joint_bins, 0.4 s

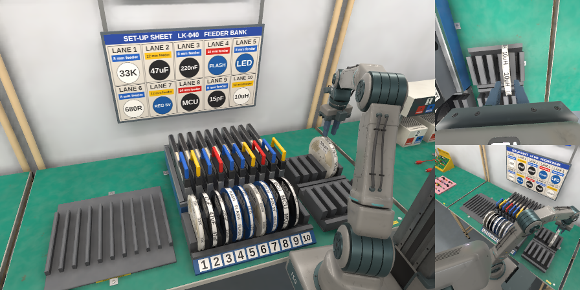R joints 110 31 0 83 0 66 -27, -140 -527 192, 0 -1 -100, -99 -11 0, 28. Torso joints 492. Base. Camera 507 362 827, -17 -80 -58, -98 19 3

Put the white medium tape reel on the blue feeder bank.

127 137 127 141 129 106 127 64 128 128 128 128
